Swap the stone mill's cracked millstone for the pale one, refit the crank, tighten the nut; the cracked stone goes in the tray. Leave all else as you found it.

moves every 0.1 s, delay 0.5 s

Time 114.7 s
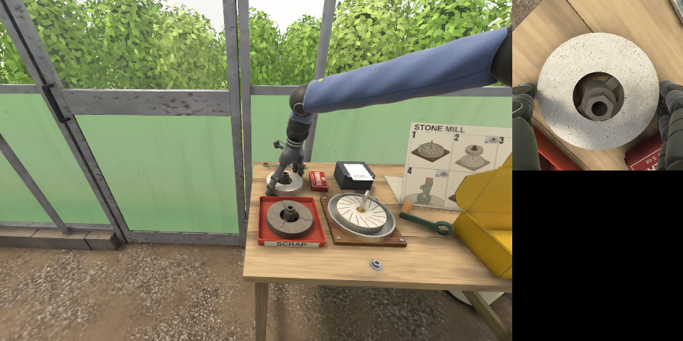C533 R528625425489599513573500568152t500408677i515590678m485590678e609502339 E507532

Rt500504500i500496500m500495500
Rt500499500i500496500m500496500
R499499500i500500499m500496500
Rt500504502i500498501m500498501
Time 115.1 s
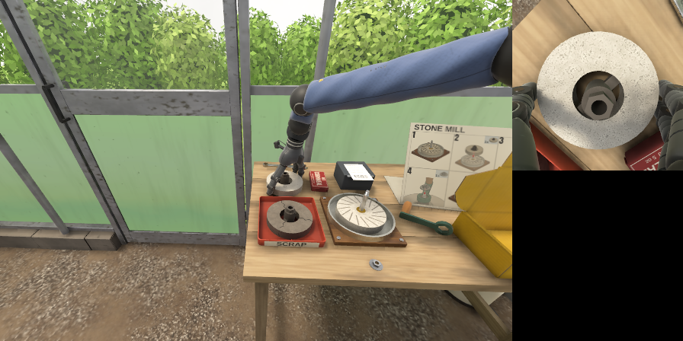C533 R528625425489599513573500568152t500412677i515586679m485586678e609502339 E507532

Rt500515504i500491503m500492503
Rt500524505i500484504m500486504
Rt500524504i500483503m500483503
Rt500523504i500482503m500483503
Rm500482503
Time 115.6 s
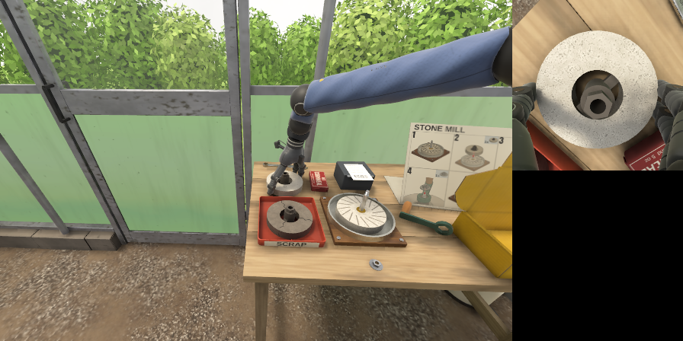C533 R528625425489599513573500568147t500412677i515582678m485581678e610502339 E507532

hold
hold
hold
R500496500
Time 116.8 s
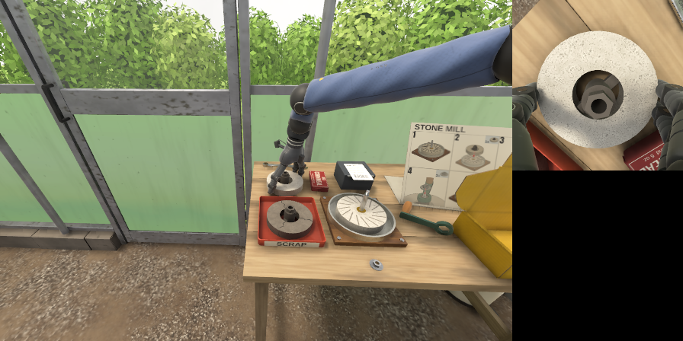C533 R528624424489599513573500568142t500416677i515581679m485580679e609501338 E507532

R519460481500508500500
R522462479499509500500
R522462479499510499500
R521463478499510499500
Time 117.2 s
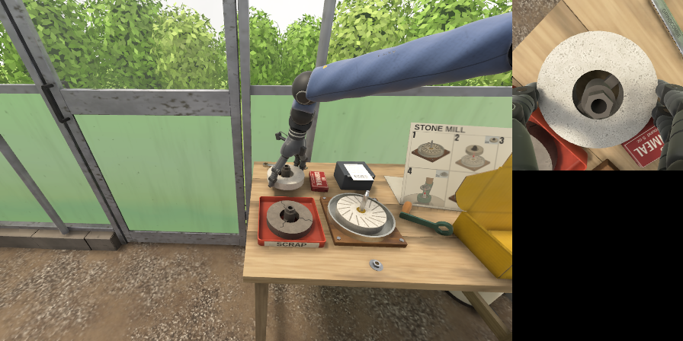C533 R529614423488599513575500566142t500416677i515581679m485580679e610497335 E507532

R522466476499510499500
R526471474500511499500
R529477472500513500500
R531485471499514500500e527498476
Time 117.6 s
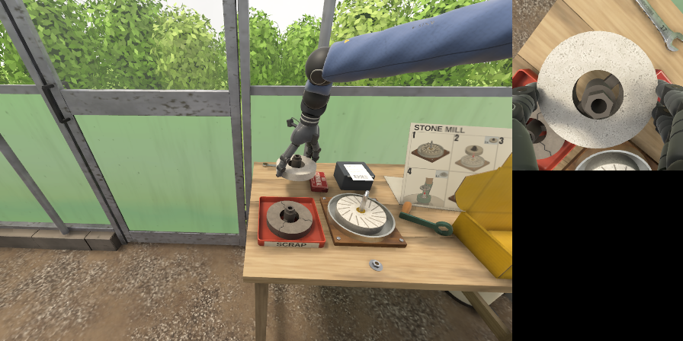C533 R537599416490599514582500557142t500416677i515581679m485580679e618488326 E507532

R531491470499514499500e526500476
R530495469499513499500e527503476
R531497468500514499500e528505475
R531498469500514500500e528505475
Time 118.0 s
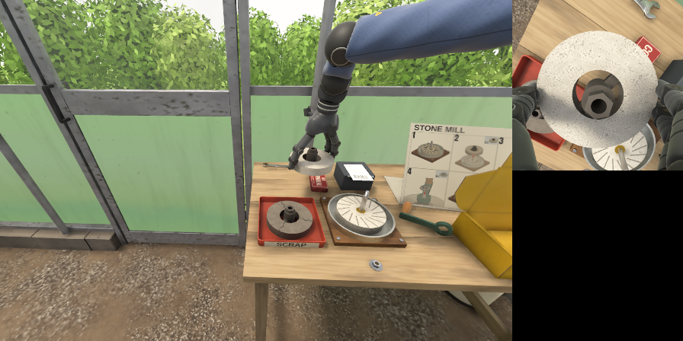C533 R549587405493599515591500542142t500416677i515581679m485580679e627482316 E507532

R530499471500513500500e526506476
R527499473500512499500e523507478
R523499476500511499500e520508480
R519499480500509500500e517507483
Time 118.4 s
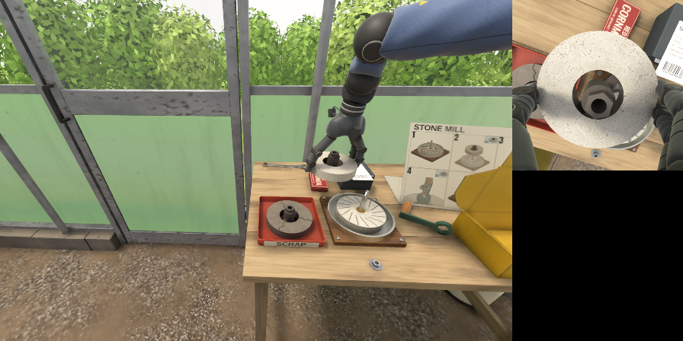C533 R562585393497599516598500522142t500416677i515581679m485580679e640482304 E507532

R516498483500507500500e515506485
R512497487500505499500e510505489
R508497490500504499500e507504492
Re504502496
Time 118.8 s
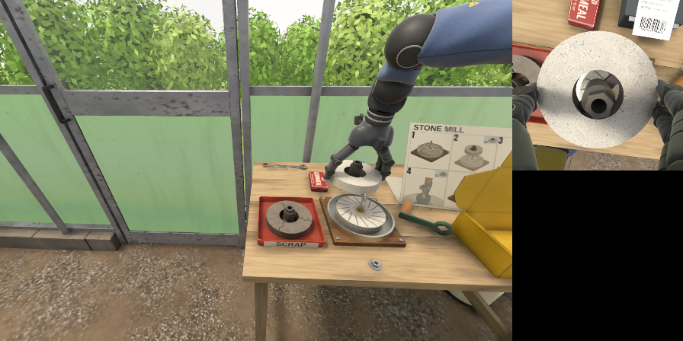C533 R575588381500599517600500503142t500416677i515581679m485580679e651485293 E507532

R500494498
hold
hold
R499496498
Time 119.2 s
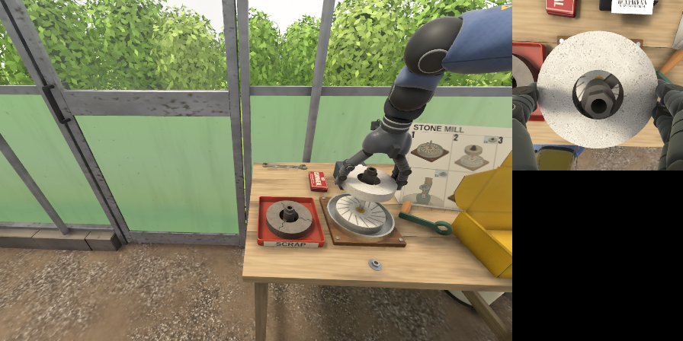C533 R582589375502599517600500492142t500416677i515581679m485580679e657487287 E507532

R499498498
R499499498
R499500498
R498500498e501503501
R498500499e501502501
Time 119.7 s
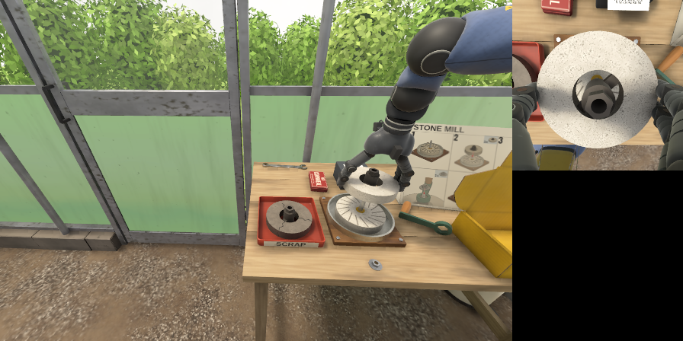C533 R583589374502599517600499491142t500416677i515581679m485580679e658487286 E507532

R498499499e501503501
R499499499e502504500
R499500499e502504500
R499500498e502504500
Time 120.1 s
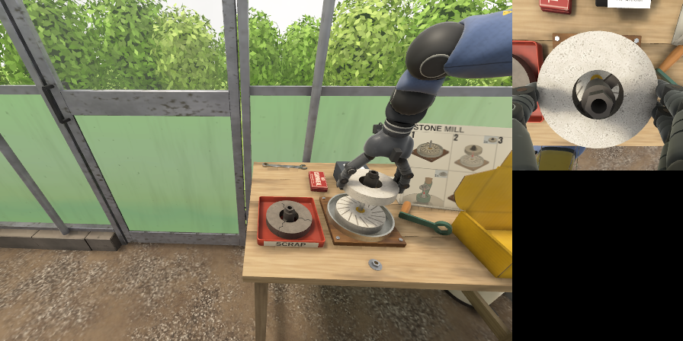C533 R583591374502599517600499491142t500416677i515581679m485580679e659488286 E507532

R498499498e502504501
R499497499e502503500
R499496499e501501499
Re501501499
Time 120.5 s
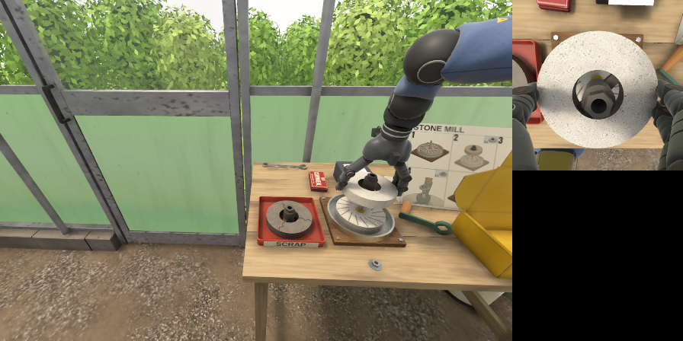C533 R583594374502599516600499491142t500416677i515581679m485580679e659489287 E507532

hold
hold
R499501498
R499509498
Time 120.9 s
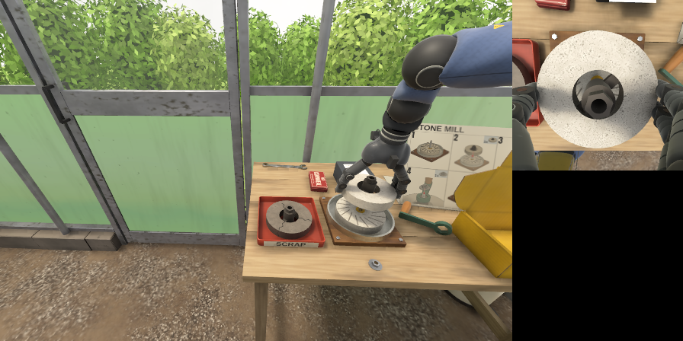C533 R583596374502599517600499491142t500416677i515581679m485580679e659490287 E507532

R499515499e503510505
R499518499e502511506
R498518498e503512506
R499517498e502512506
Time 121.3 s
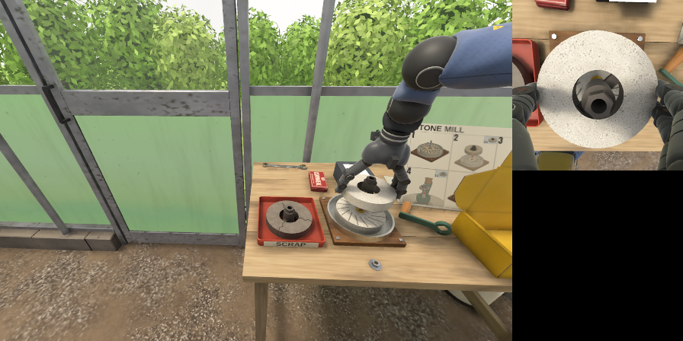C533 R583596374502599517600499491142t500416677i515581679m485580679e659490287 E507532

R499513498e503510504
R499508498e502508503
R499501499e502504500
Re501503500
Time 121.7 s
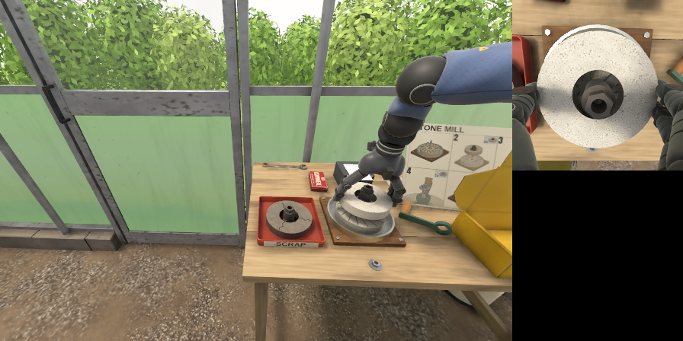C533 R583606374502599516600499491142t500416677i515581679m485580679e660494290 E507532

hold
hold
R499501499t500512503i500490502m500491502
R499500499t500501500i500499500m500499500
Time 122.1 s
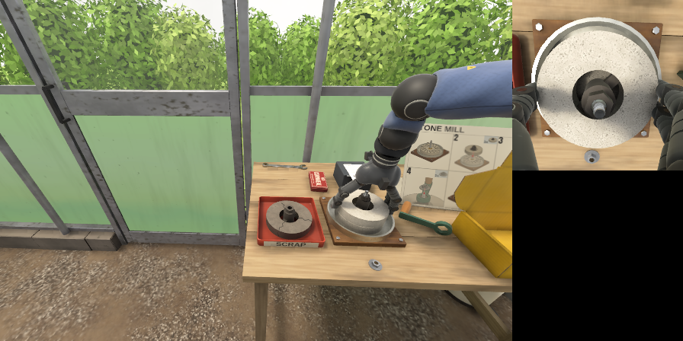C533 R583612374502599517600499491142t500416677i515581679m485580679e660498292 E507532

Rt500498500i500501500m500501500
R499499499t500497500i500502500m500502500
R499493499t500497501i500503501m500503501
R499485499t500497501m500506501
R498475499t500496500i500506500m500506500e499489492
R498469499m500504499e498486491
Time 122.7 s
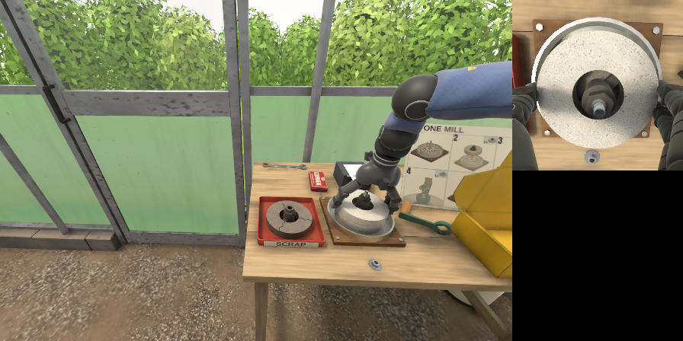C533 R583613374502599517600500491144t500415677i515582678m485581678e661498293 E507532

R499469499m500502499e499488491
R499474499
R499480500
R499485500
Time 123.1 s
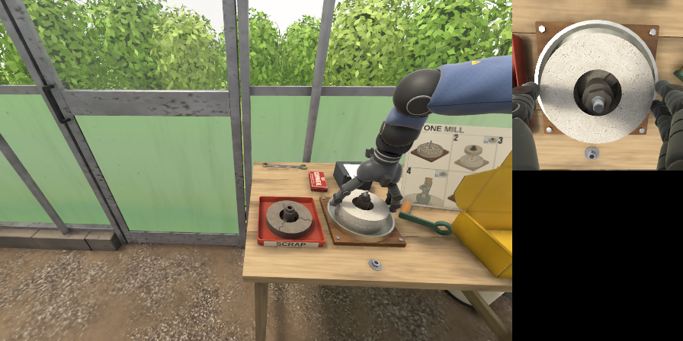C533 R583609374502599517600500491152t500411677i515586679m485587679e660497292 E507532

R499492499
R499496499
hold
hold
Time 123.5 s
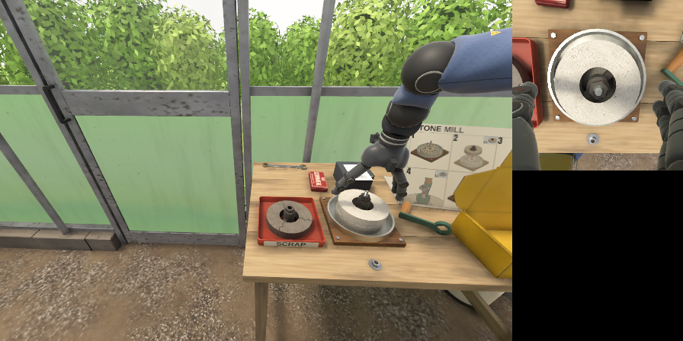C533 R583598374502599517600500491152t500408677i515590678m485590678e659491288 E507532

R500498499500505501500t500504500i500496500m500496500
R501497500499510502500t500512500i500488500m500488500
R502496501499515502500m500488500
R503494501499520503500t500510499i500490499m500489499e499501501
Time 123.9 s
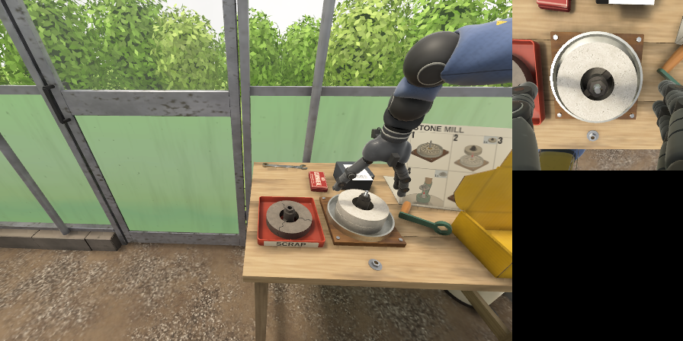C533 R583594374502599517600499491152t500408677i515590678m485590678e659489287 E507532

R504493501498523503500t500507499i500490499m500489499
R505493501498525503500t500506500i500489500m500489500e497493498
R505494502498526503500t500506500i500488500m500487500e494487497
R505493502498527503500t500507500i500488500m500487500e496492498
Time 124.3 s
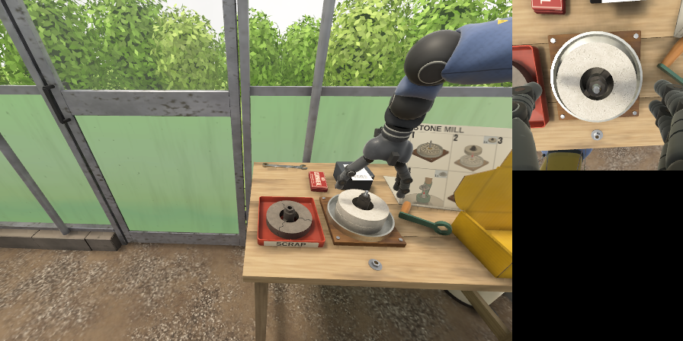C533 R584594374502599516598501481143t500416677i515582679m485581679e659490287 E507532

R505493502497527503500t500508500i500488500m500488500e499500501
R506494502497526503500t500508500i500488500m500487500e501504502
R506494502498526502500t500508499i500488500m500487498e501504502
R506495501498527501500t500509500i500488497m500488494e500502502
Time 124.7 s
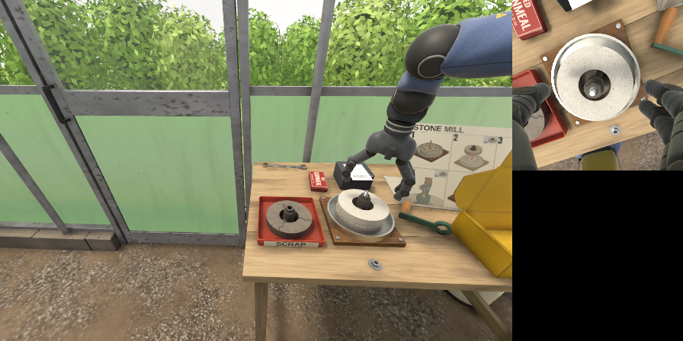C533 R586592375502599512585505448120t500426677i515569678m485568678e658488287 E507532

R505495502498527501500t500510500i500488492m500488488e495492500
R505495502498526501500t500510500i500487485m500487484e495490498
R506495502499526501500t500510500i500488485m500489488e498497500
R508496502499526501500t500511493i500490490m500497494e502504501
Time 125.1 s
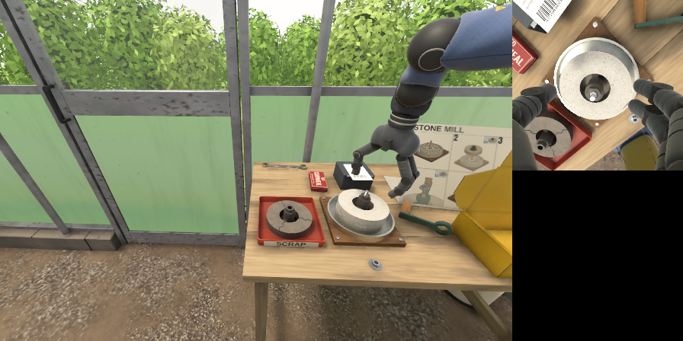C533 R589589376500600508557506418096t500435677i515555678m485552678e657486287 E507532

R508497503498526501500t500512488i500497496m500498498e502506503
R507498503498527501500t500512484i500497499m500498500e501504503
R507498503499527500500t500512488e496494500
R508498502499526500500t500506499i500496499m500497499e495492499
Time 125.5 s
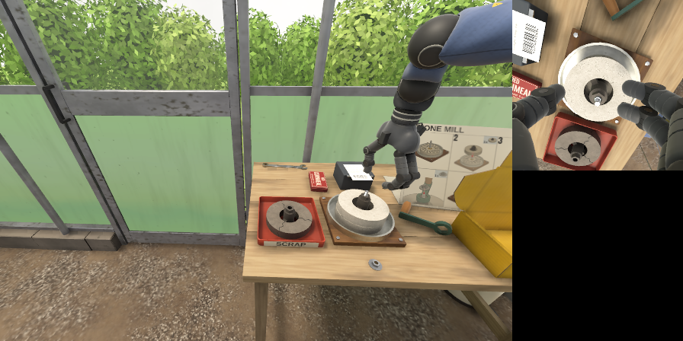C533 R592588377501600504520504402067t500447677i515537667m485535663e655483287 E507532

R509499502499527500500t500496504i500499500m500499500
R509501504500527500500t500499499
R510502504500527500500t500502495
R511503503499526499500t500505495e504507502
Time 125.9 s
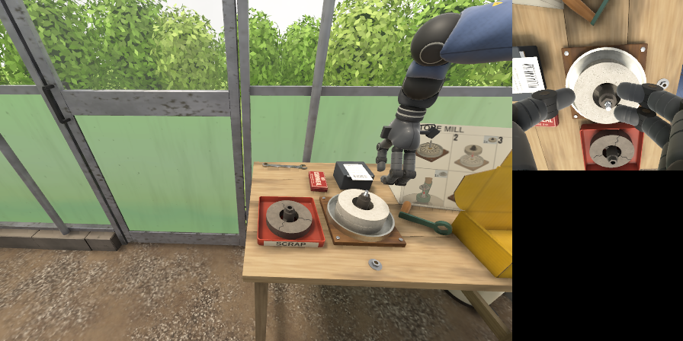C533 R596587379500600501479501402046t500462663i515531660m485531660e655484287 E507532

R511502504500526499500t500503498e503506502
R510502504500527499500t500502500e505508502
R511504503500527500500e506510501
R511504504500527500500
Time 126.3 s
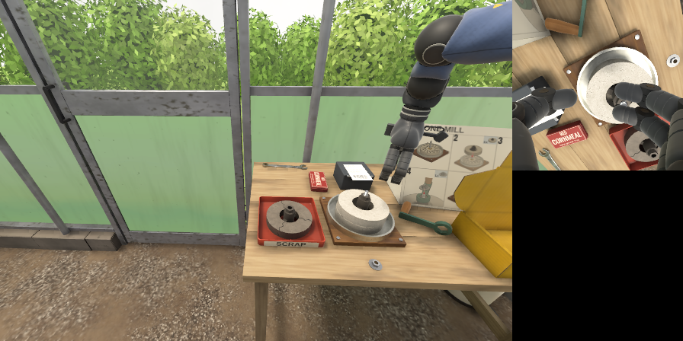C533 R600588380499600500442500419043t500464662i515529660m485530660e655483287 E507532

R511504504501526499500
R511504504501526499500e504508502
R511504504500527500500e499498500
R511503504500527500500e498496500
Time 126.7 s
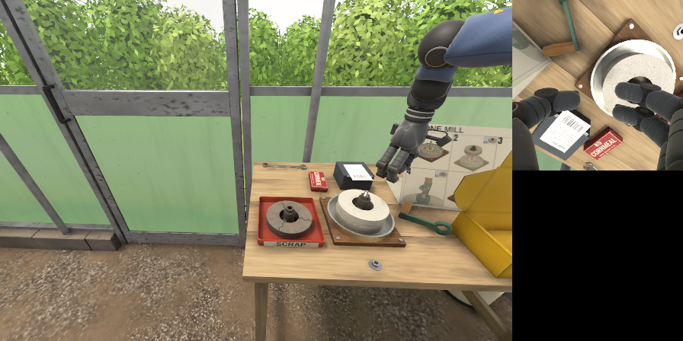C533 R605590382500600500417500444039t500468658i515529660m485530660e657486287 E507532

R512504504501527499500e502504501
R512508503501526499500e506511502
R514511503500527500500e507514502
R514513503500526500500
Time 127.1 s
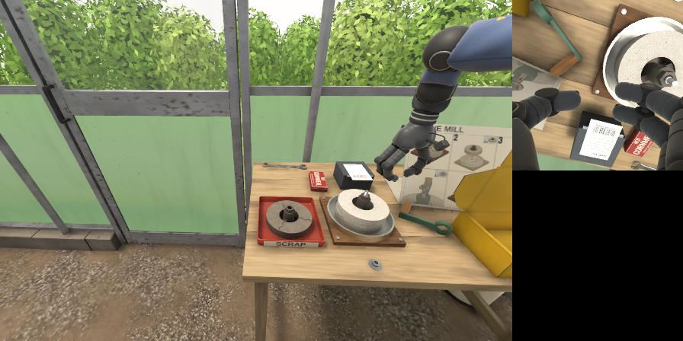C533 R611592384500600500401500487038t500469659i515529660m485530660e658489287 E507532

R516521500500524500500
R517529498501521499500
R516533497501514499500e512521500
R513534495500508500500
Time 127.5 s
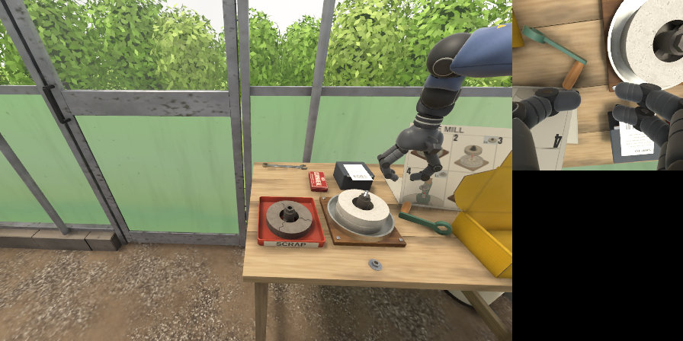C533 R616596386500600500404500527038t500469659i515529660m485530660e659490287 E507532

R510530495500505500500e512525500
R509524496501504500500
R506517497501503500500
R503510497500502500500
